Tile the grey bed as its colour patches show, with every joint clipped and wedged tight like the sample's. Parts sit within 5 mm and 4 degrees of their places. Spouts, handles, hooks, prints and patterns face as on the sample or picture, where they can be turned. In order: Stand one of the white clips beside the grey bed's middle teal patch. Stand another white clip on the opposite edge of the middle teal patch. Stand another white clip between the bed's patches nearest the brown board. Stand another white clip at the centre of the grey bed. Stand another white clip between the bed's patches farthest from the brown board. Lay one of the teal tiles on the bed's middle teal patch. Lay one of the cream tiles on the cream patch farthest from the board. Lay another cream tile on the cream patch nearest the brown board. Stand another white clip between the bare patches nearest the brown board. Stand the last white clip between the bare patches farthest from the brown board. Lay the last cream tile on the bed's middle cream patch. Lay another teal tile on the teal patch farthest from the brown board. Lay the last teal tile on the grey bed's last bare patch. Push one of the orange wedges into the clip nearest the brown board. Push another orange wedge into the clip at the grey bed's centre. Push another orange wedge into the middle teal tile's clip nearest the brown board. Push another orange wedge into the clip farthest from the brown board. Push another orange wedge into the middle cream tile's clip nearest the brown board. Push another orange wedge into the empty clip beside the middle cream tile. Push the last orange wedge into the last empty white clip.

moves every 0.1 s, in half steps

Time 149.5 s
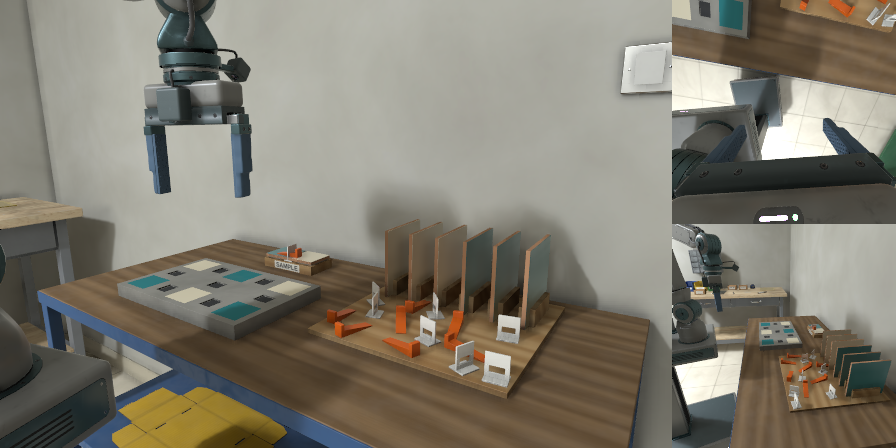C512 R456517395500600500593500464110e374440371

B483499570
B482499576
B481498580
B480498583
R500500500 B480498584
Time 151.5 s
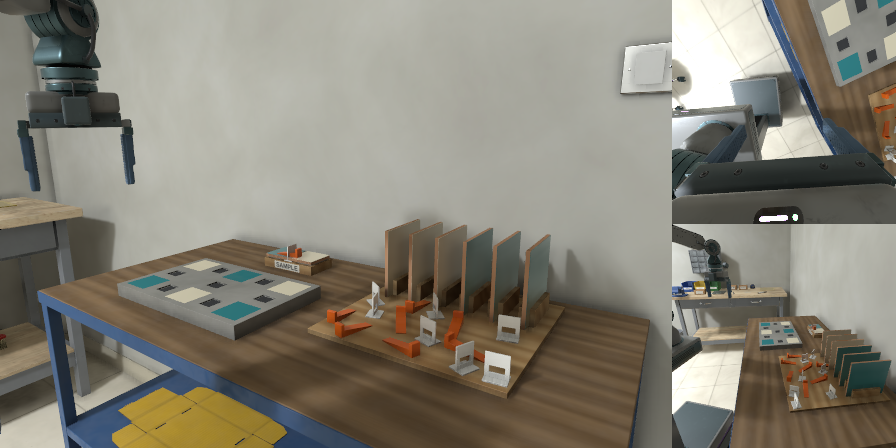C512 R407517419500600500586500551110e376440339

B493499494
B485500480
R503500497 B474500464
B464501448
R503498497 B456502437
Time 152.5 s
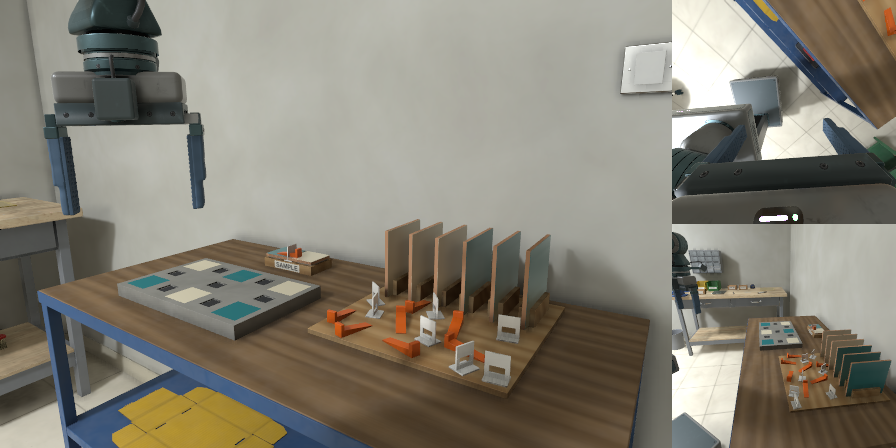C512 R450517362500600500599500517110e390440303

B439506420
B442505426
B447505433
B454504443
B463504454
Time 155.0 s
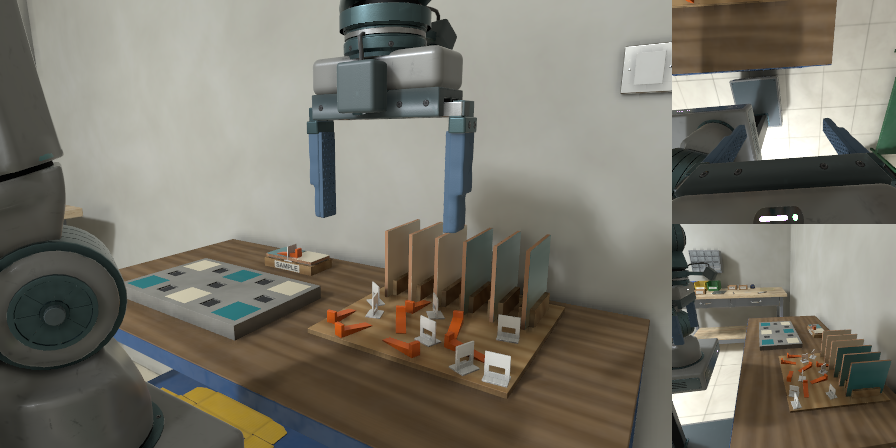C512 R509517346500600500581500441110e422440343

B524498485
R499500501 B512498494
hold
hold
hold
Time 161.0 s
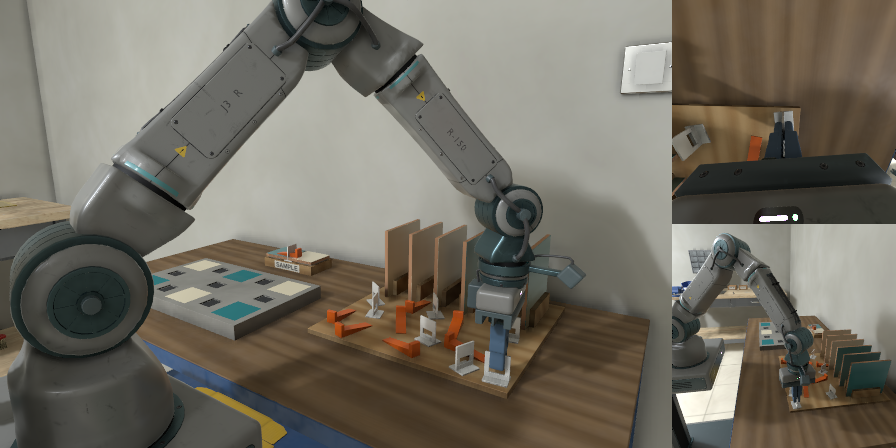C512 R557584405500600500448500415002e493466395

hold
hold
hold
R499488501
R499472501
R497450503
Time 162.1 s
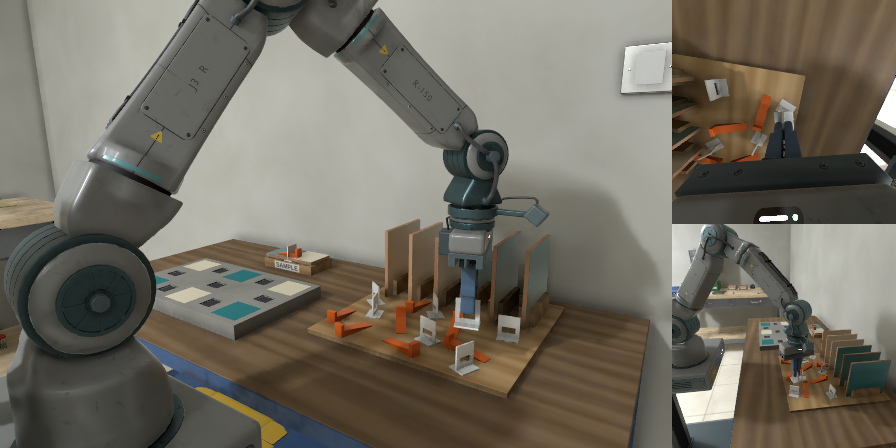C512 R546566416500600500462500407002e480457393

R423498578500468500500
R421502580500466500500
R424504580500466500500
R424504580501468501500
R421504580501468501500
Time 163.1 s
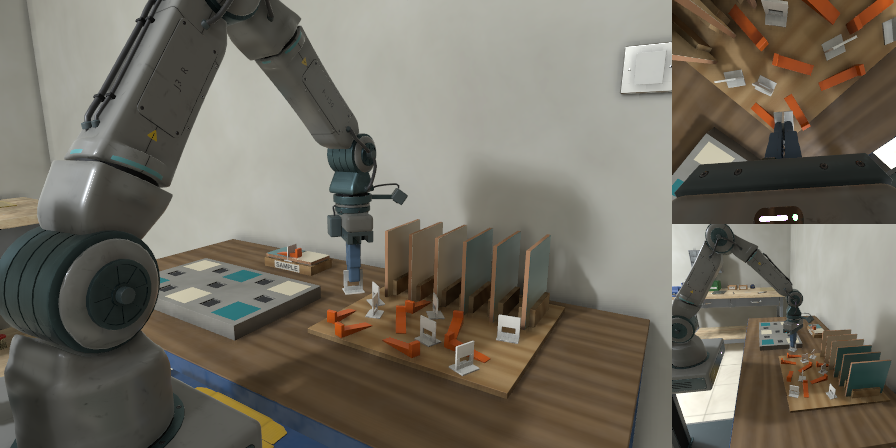C512 R504568458500600500522500402002e462454404

R424504580500468500500
R423504578500466500500
R421504580500466500500
R421504580500468500500
R421504580501468501500
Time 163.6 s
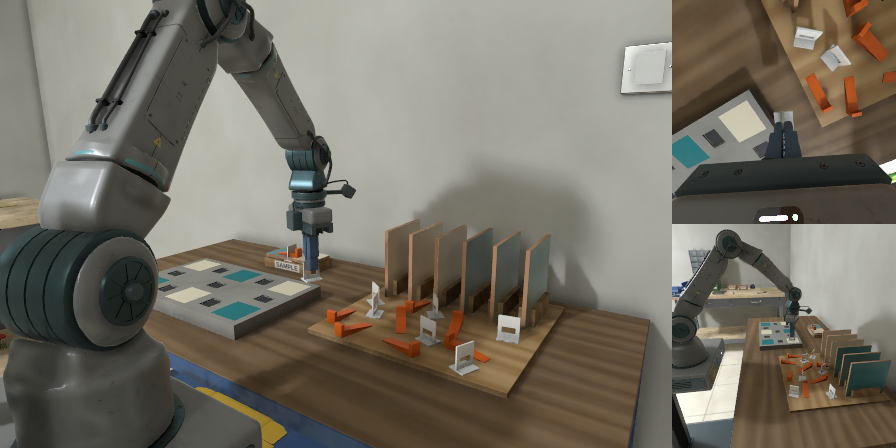C512 R484569480500600500550500414002e456458413

R423504578501468501500
R423504578500468500500
R423506578500468500500
R428508573500468500500
R437512564503472500500
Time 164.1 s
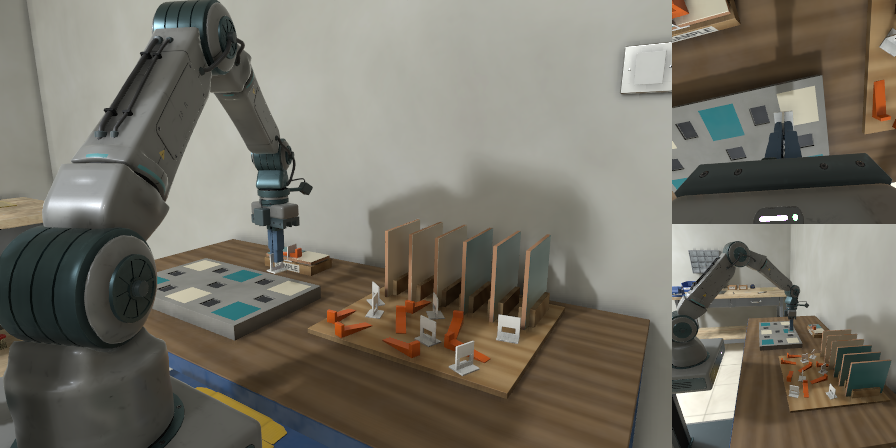C512 R464570500500600500573500432002e451466425

R451520550503480500500
R464526535500486500500
R481526521500492500500
R493520510
R499510501
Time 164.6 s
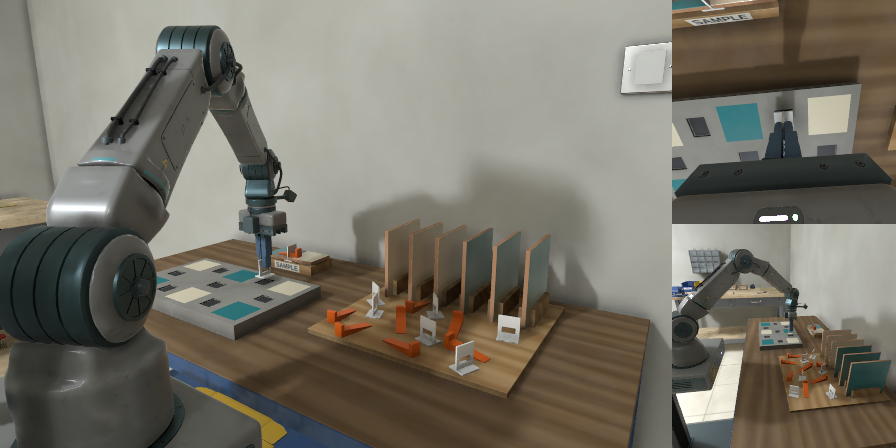C512 R457576507500600500579500439002e449473431

R499502499500498500500
hold
R501500499500500500500
hold
hold
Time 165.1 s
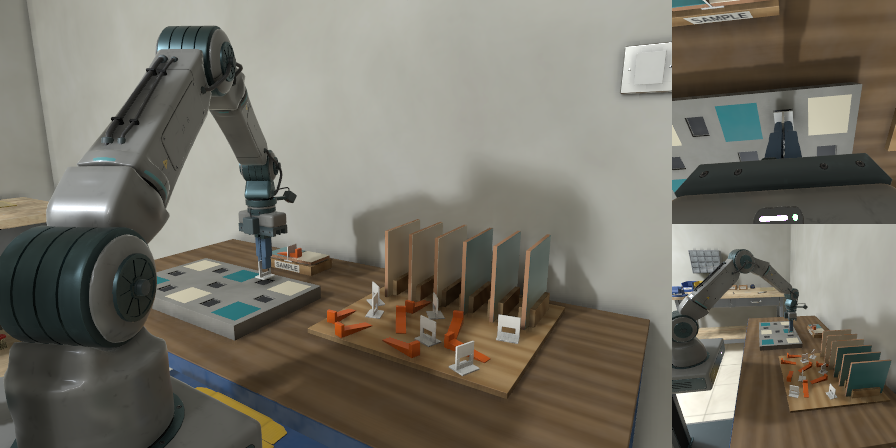C512 R457576506500600500579500439002e449473431

hold
R499506499
R499512499
R500514497
R501512499
R501510499
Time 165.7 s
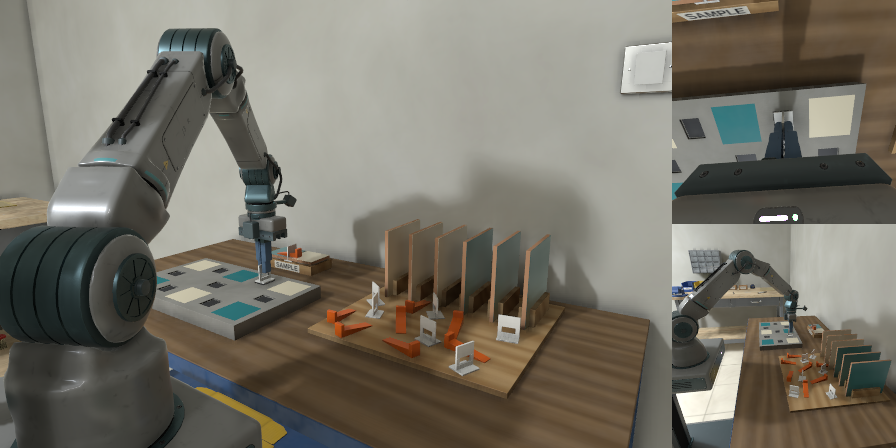C512 R457579506500600500579500439002e449474432

R501508499
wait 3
R500500500
R500494500
hold
R497496500
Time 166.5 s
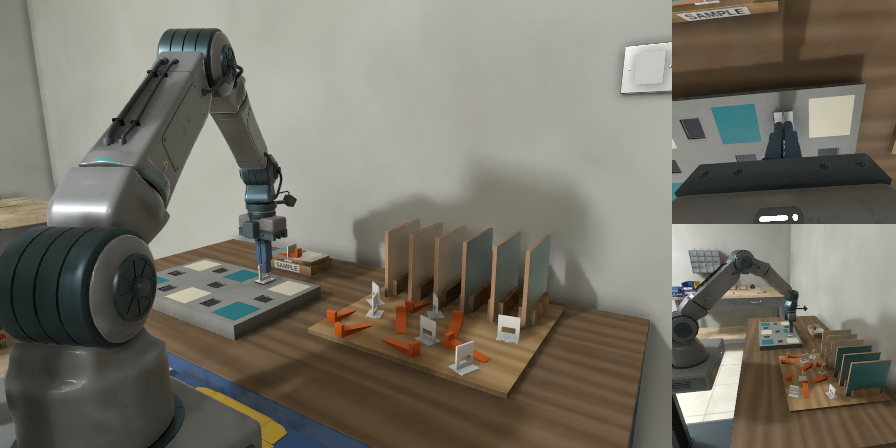C512 R457579506500600500579500439002e449473432

R497502500
R499504501
R500506500
R501508499
hold
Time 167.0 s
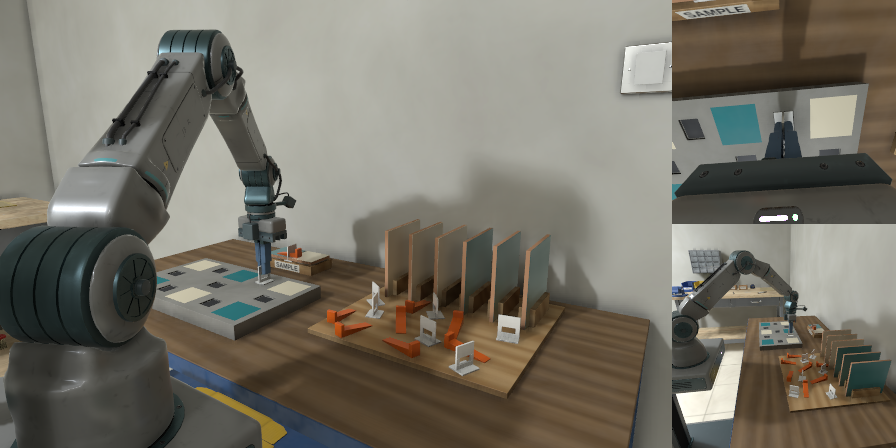C512 R457580506500600500579500439002e449474432

hold
hold
hold
R500502500
R500504500
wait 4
R500500500
hold
hold
hold
R500500500500500500516
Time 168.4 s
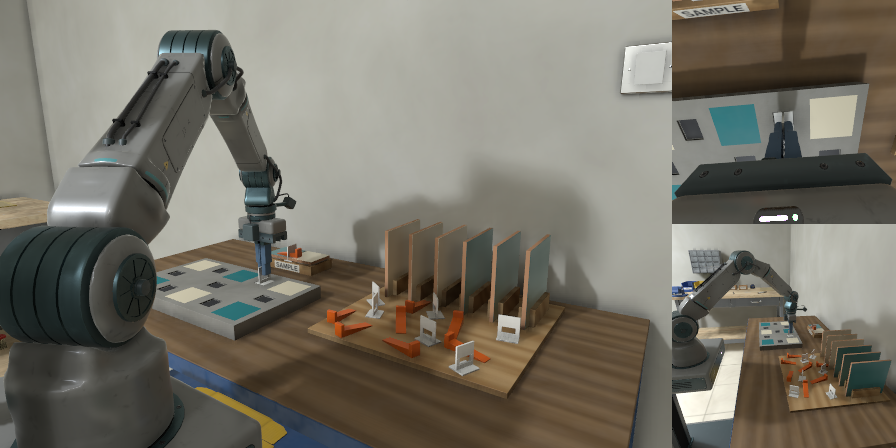C512 R457580506500600500579500439002e449474432

hold
hold
hold
R500496500
R500488500
R501474499
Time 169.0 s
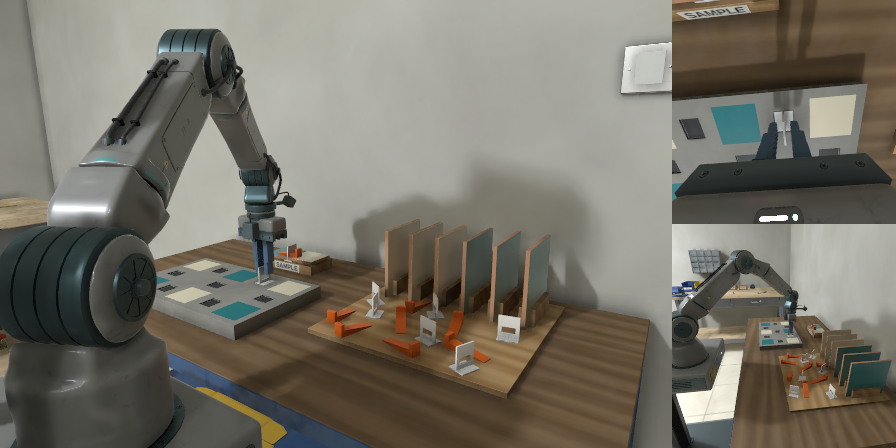C512 R457578506500600500579500439018e449474432

R506452494
R520440486501498501506
R548452469501494501500
R574474453500490500500
R588492445499488499500
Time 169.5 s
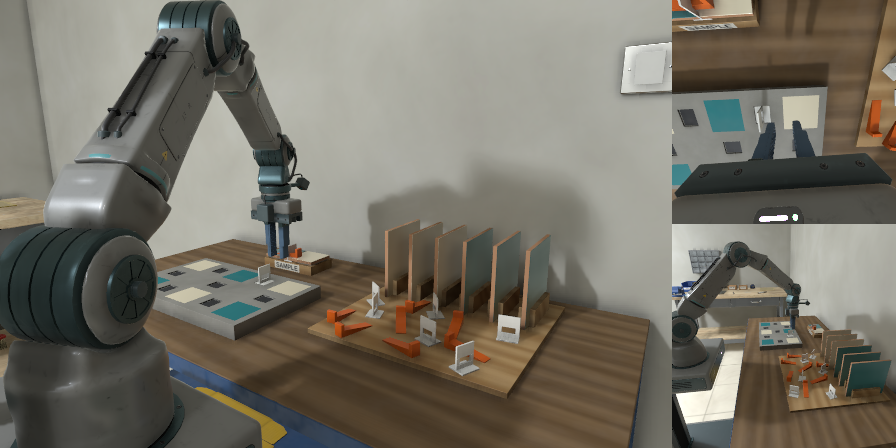C512 R468568499500600501583501444024e453466424

R588502442500486500500
R590508440500486500500
R591510442500486500500
R591510442497486500500
R591510442497486500500
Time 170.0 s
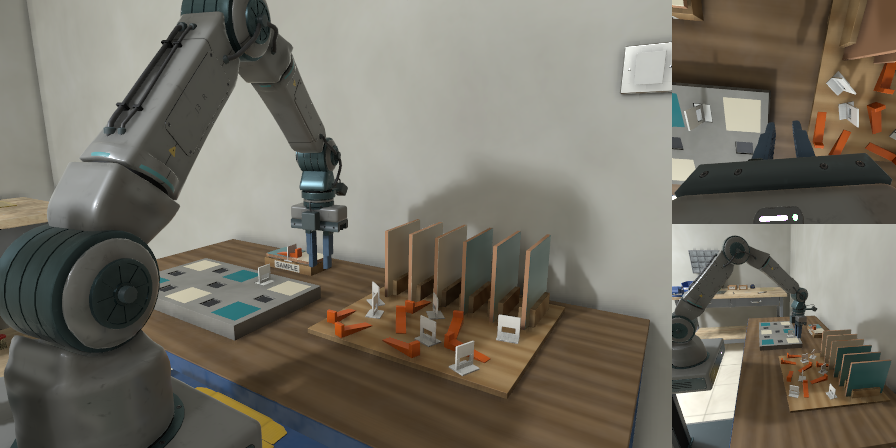C512 R492570483500600500589500455024e464463416

R590510440500488500500
R587510443500488500500
R581510449500488500500
R568514456500490500500
R554516464500492500500
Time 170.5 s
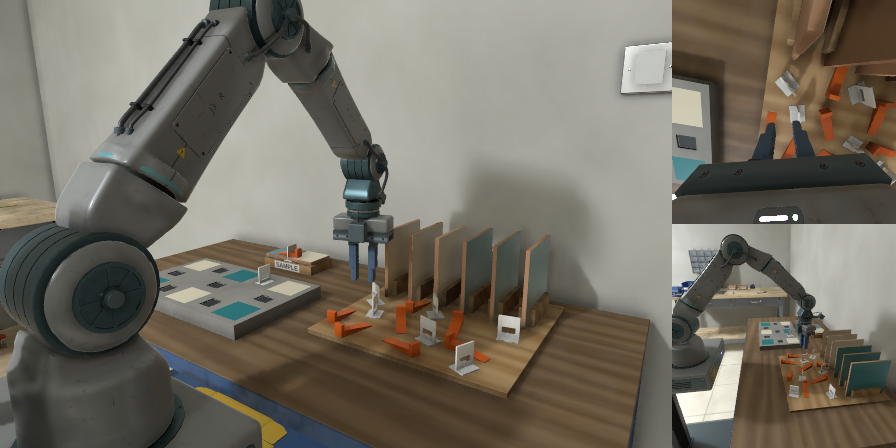C512 R513573470499600500593501464024e475463409

R539518474499494499500
R523518486
R509514494
R503506497
hold
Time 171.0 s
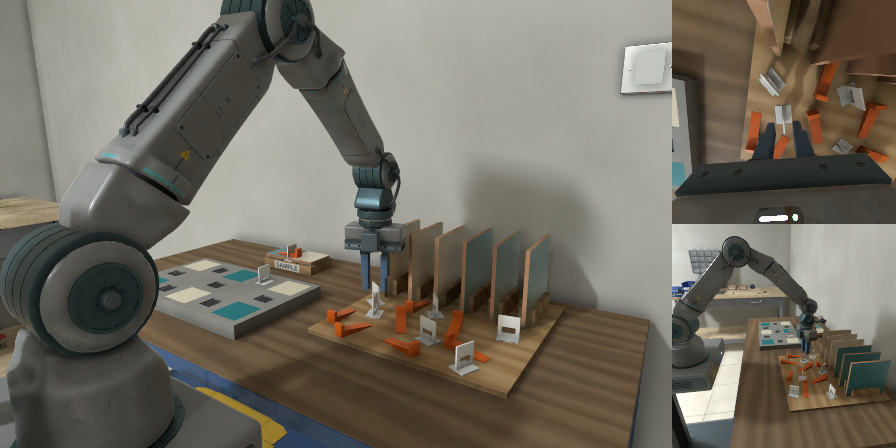C512 R518576467500600500594500466024e479465409

hold
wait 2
R499508501
R499518501
R499528499
R500532500
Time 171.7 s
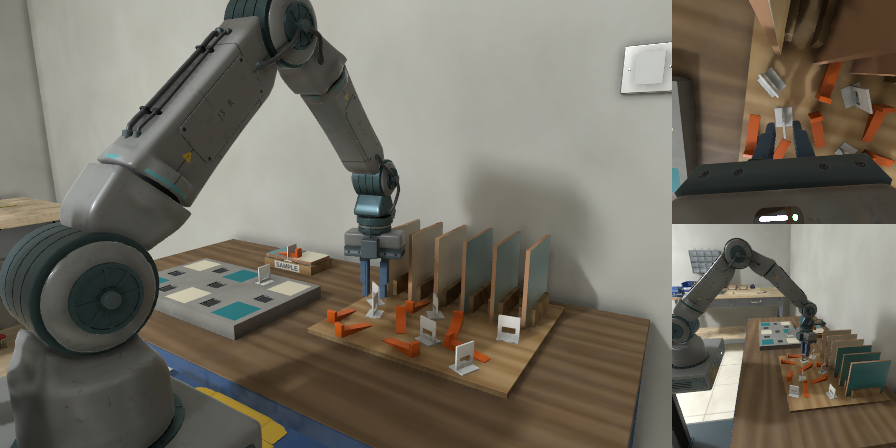C512 R517580467500600500594500466024e479466410

R500526500
R500518500
hold
hold
R500500500
R500500500501500501476
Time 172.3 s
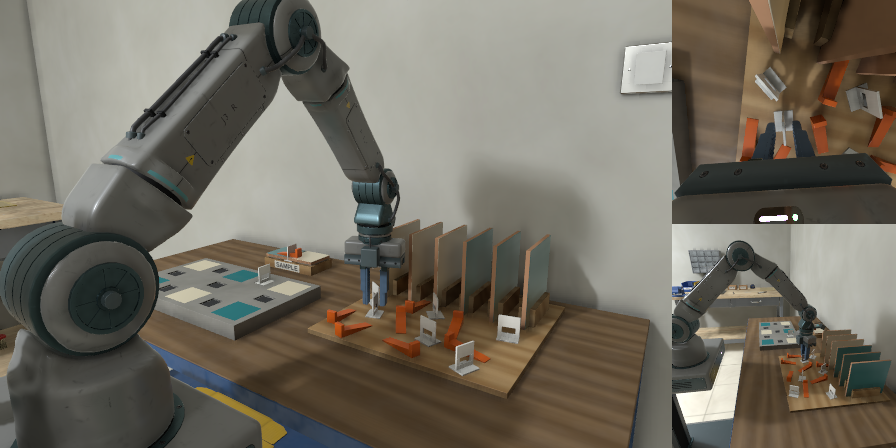C512 R517584467500600500594500466024e480468411

hold
hold
hold
hold
hold
R500490500
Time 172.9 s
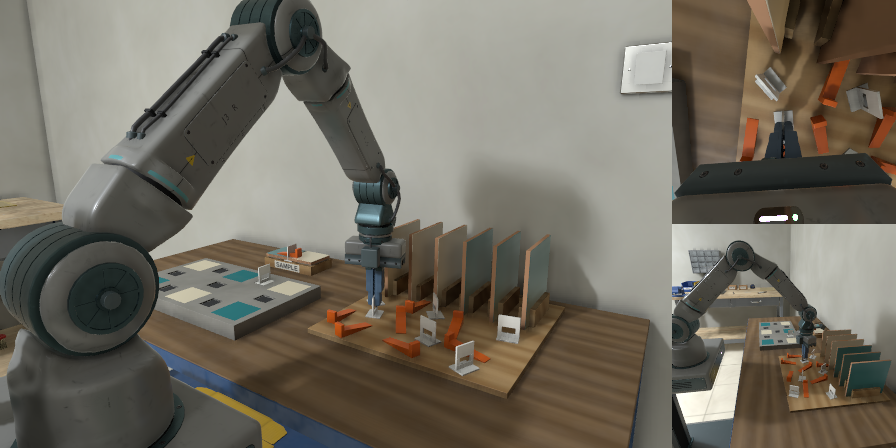C512 R517584467499600500594501466002e481468411

R500476500
R496454501
R489438508500502500500
R463440525500504500500
R439454543500506500500
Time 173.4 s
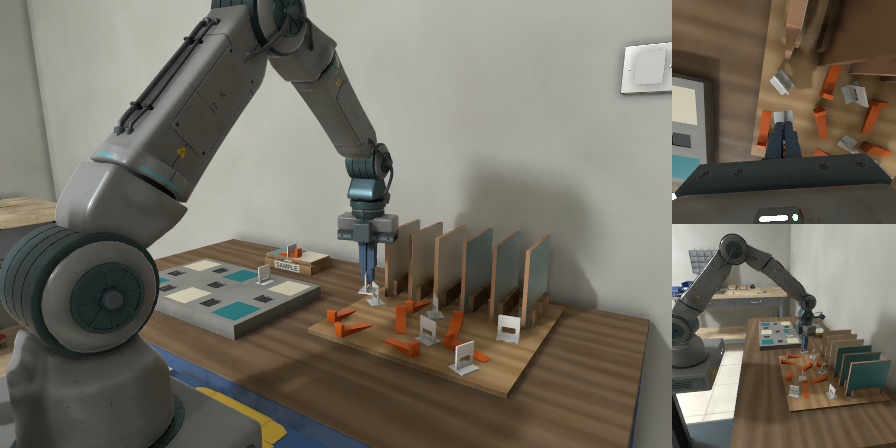C512 R514572469499600501594501465002e476463408

R422474554500508500500
R414486558500508500500
R413492560500508500500
R412494561500508500500
R412496561500510500500
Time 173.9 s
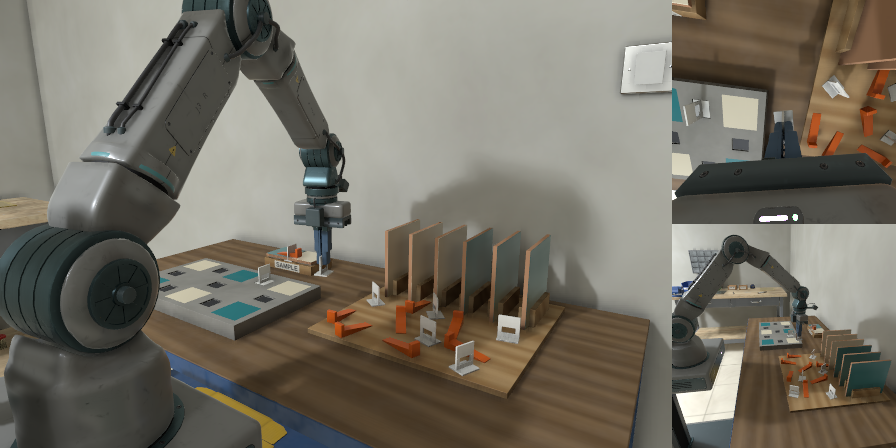C512 R489568486500600500590500457002e465462415

R412496561500510500500
R412494561501508501500
R412494561501508501500
R413494560500508500500
R412494561500508500500
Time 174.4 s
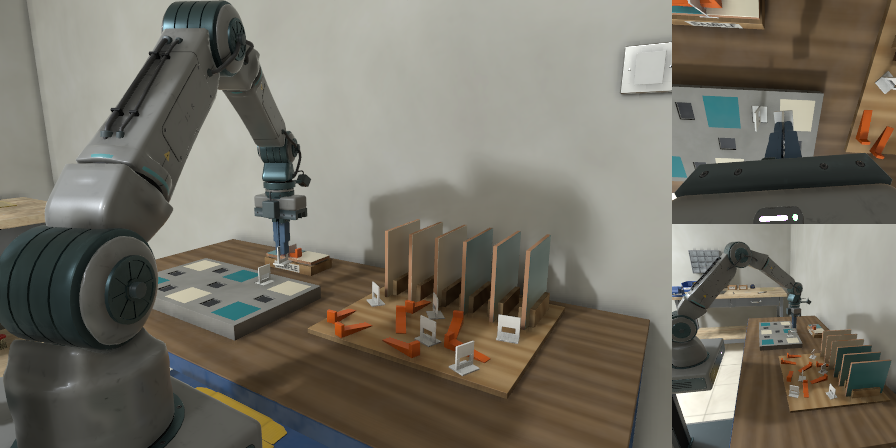C512 R466566502500600500587500450002e454466424

R412494561500508500500
R412494561501508501500
R412494561501508501500
R413496560500508500500
R414498558501508499500
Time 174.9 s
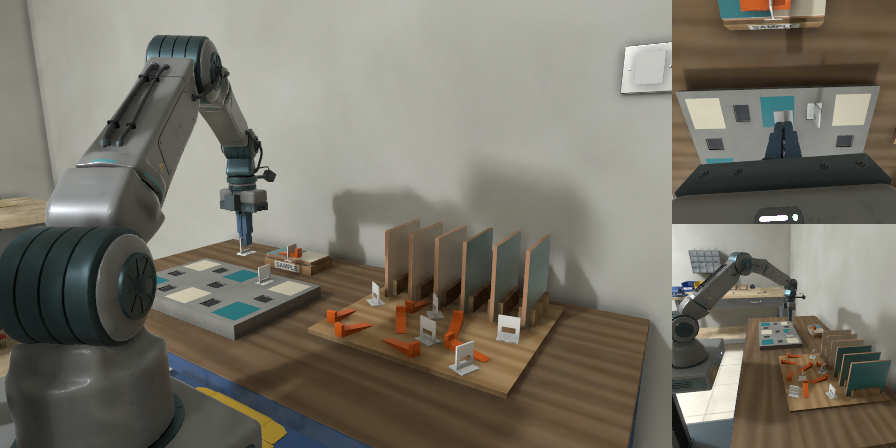C512 R443565518499600500583500444002e443475434

R417504556501508499500
R426518550500508500500
R440534542501506501500
R460544528
R479542515
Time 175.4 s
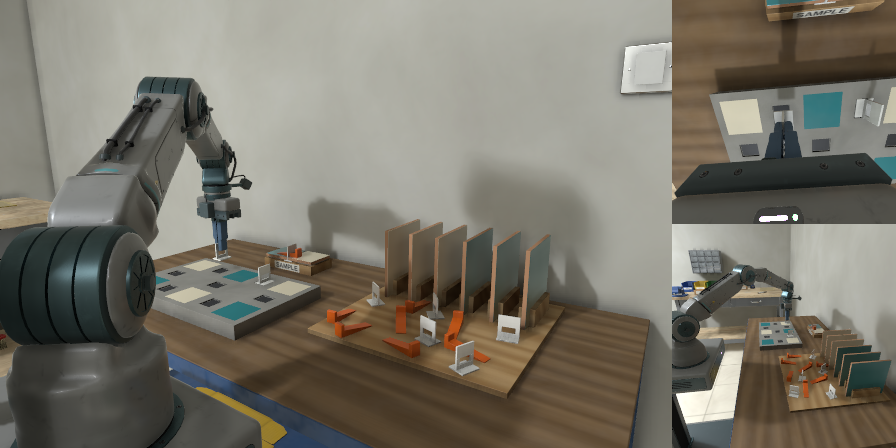C512 R427572529499600501580501439002e434489444

R493534507500502500500
R499522501
R500510500
hold
hold
hold
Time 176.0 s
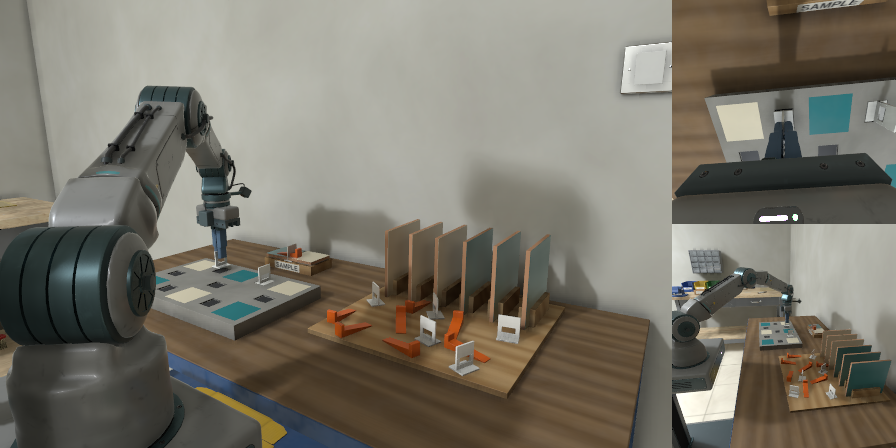C512 R426576530499600501579501439002e433492445

hold
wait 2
R500506497
R500512494500498500500
R500514497
R500510500
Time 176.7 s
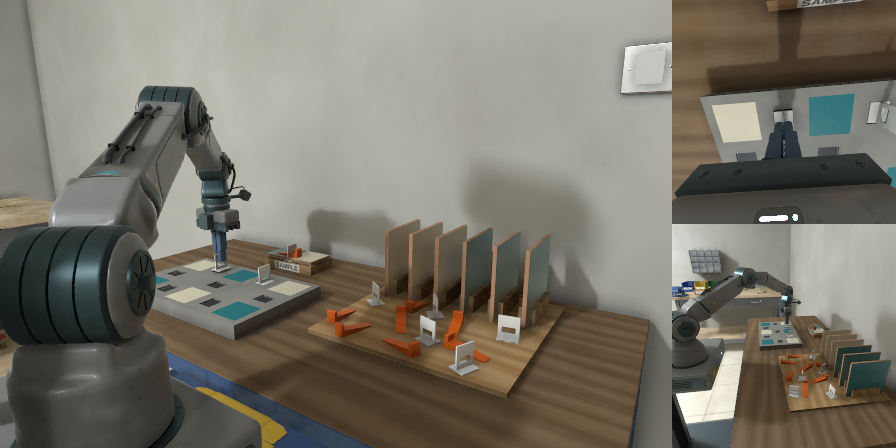C512 R426578529499600501580501439002e433492445

R500510500
R499508501
hold
hold
R500500500
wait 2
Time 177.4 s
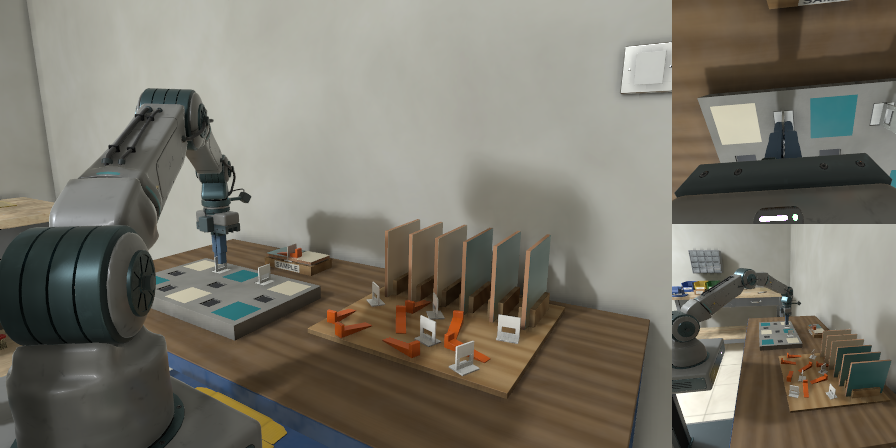C512 R426580529500600501580501439002e433493446

R500500500500500500516
hold
hold
hold
R500494500
R500484500
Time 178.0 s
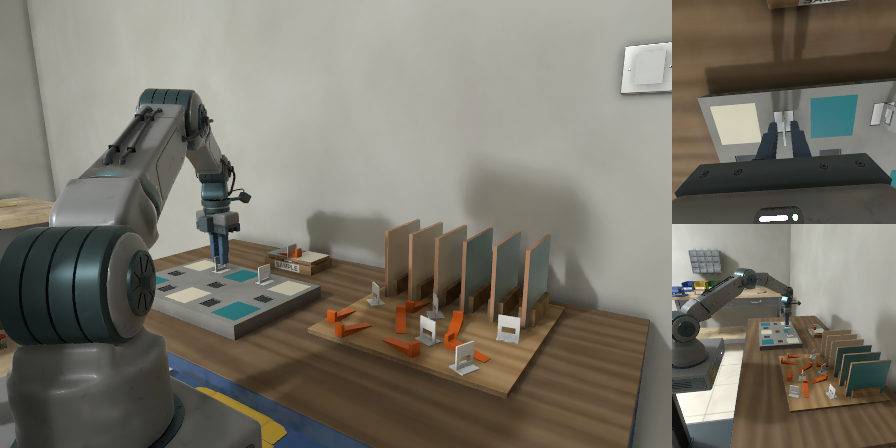C512 R426579529500600500580501439018e433493446

R503464497
R507442493
R524438476500502500506
R547452454500506500500
R569474436500508500500
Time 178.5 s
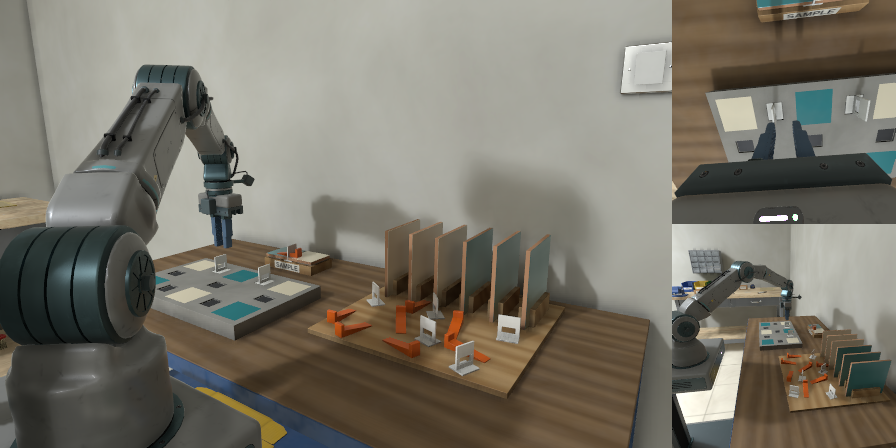C512 R431567524500600501579501438024e435483440

R577490427500508500500
R579500423497508500500
R579504423497508500500
R580506425500508500500
R580504425500508500500
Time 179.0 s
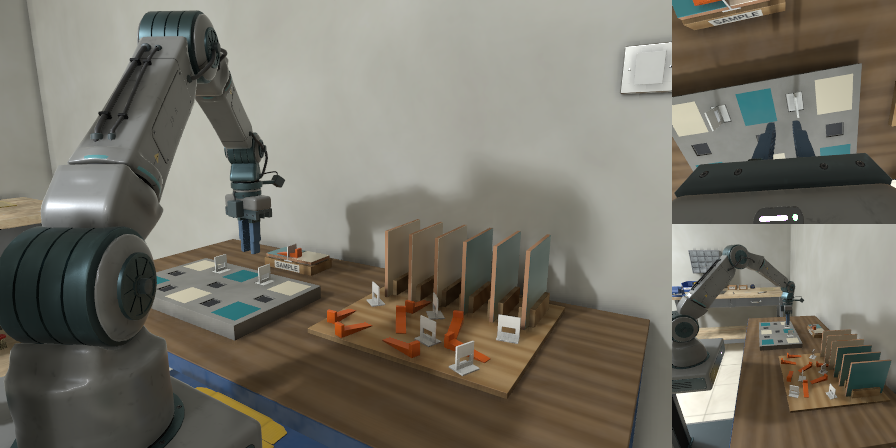C512 R452567505500600501574501433024e445467427

R579504423500508500500
R579504423500508500500
R579504423500508500500
R579504423497508500500
R580506425497506500500
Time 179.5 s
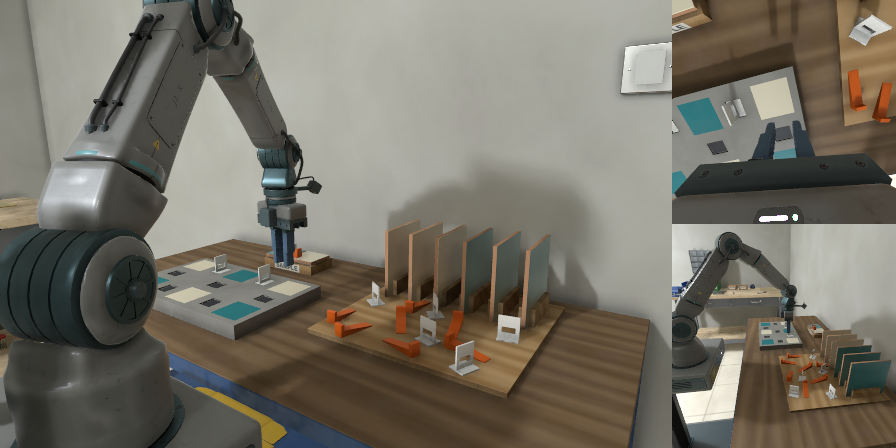C512 R471568486500600501569501428024e453458415

R580506425500506500500
R579504423500508500500
R579504423500508500500
R579504423500508500500
R580504425500508500500
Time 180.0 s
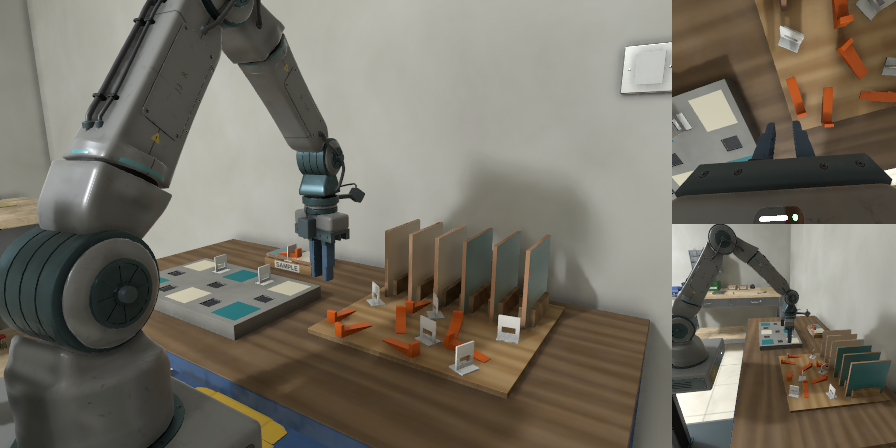C512 R494570464500600501564501423024e461454405

R579504423497508500500
R579506423497508500500
R580506425500508500500
R580504425500508500500
R579504423500508500500
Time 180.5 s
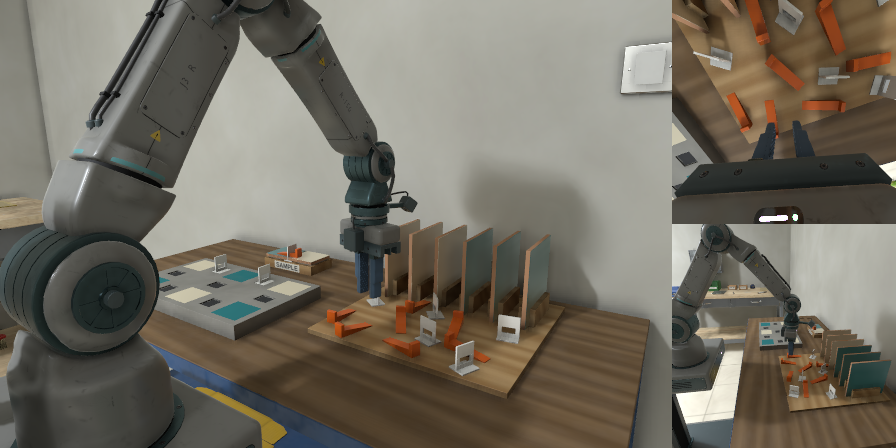C512 R515571444499600501558501418024e469453398

R577506425499508499500
R579506423499508499500
R577506425500508500500
R574506427500508500500
R572508433500506500500
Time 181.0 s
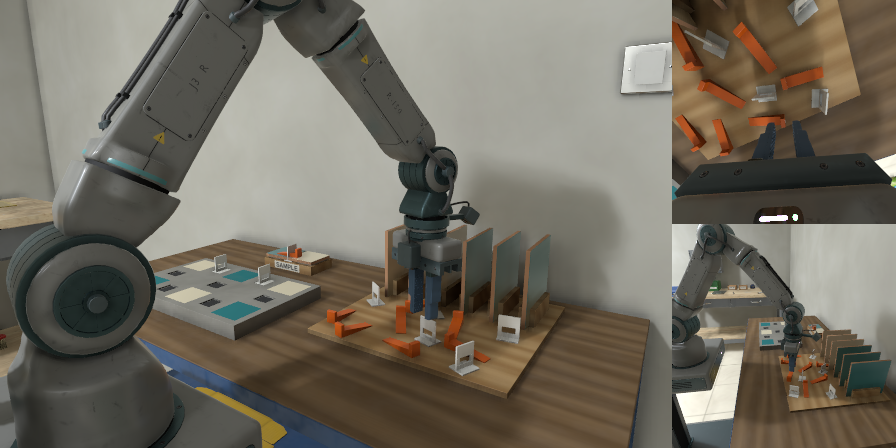C512 R535573424499600500552501414024e479455391

R560510444500506500500
R546514455
R530516471499502499500
R519516485499502499500
R507512493
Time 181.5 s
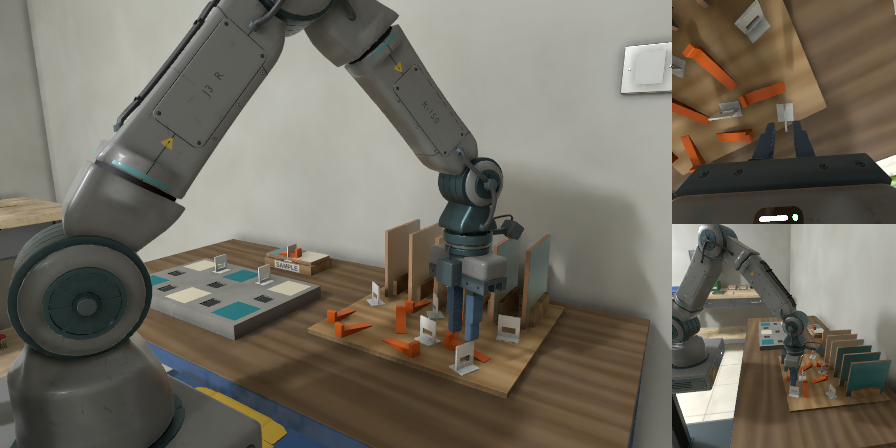C512 R546576413500600500549500413024e486459388

hold
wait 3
R500500500
hold
hold
R501508501
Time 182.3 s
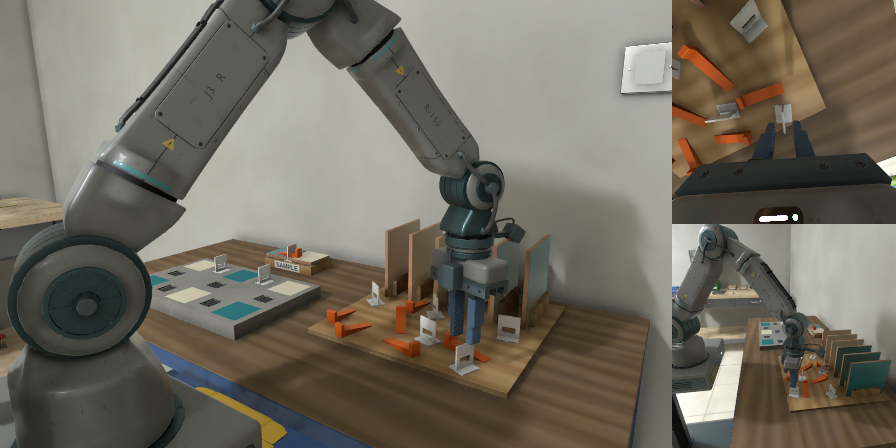C512 R547577413500600500549500413024e487459389

R503518503
R503528503503500500500
R501530501
R500526500
R500518500
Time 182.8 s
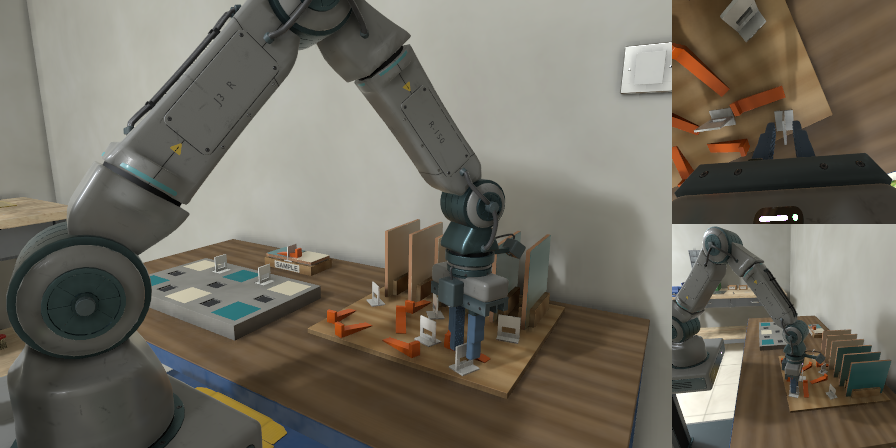C512 R547584414500600501549501413024e490462390

hold
R499502499
R499500499500500500476
hold
hold
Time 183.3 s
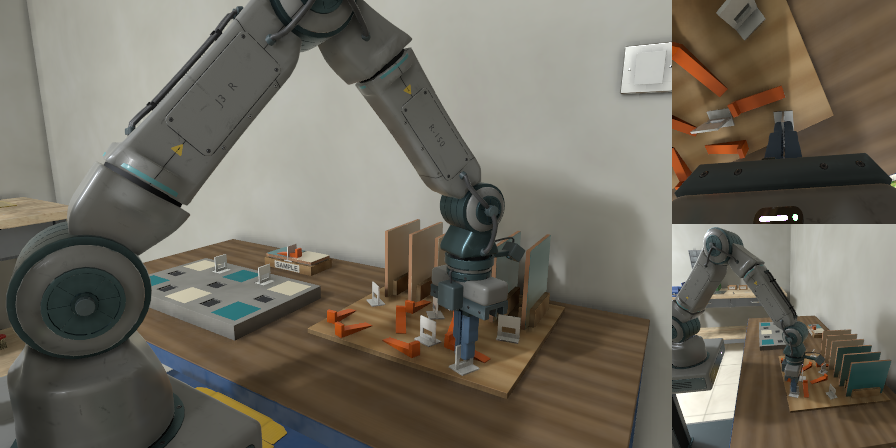C512 R547584413500600501549501413002e491462390

hold
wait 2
R500488500
R499474501
R496452504500496500500
R486438511500490500500
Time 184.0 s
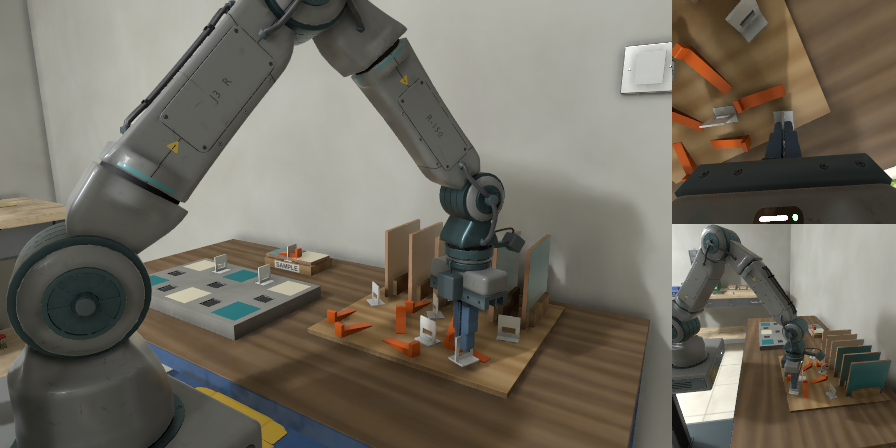C512 R547579414500600501549501413002e488460389

R460442531500474500500
R434460550500458500500
R420480561500448500500
R414494564499444501500
R413500565499442501500
